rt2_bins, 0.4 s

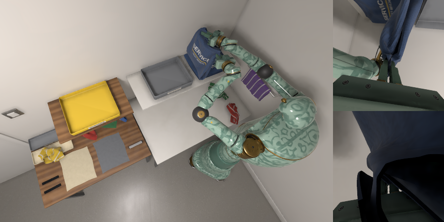R 773 -11 1495, 95 24 -18, -25 97 1, 6. L 572 24 1494, 85 -36 -38, 39 92 0, 7. Base. Camera 150 770 2344, 29 -27 -92, -54 -84 7

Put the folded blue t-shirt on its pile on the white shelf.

0 128 128 128 128 128 128 243 128 128 128 128 128 128 243 160 129 132
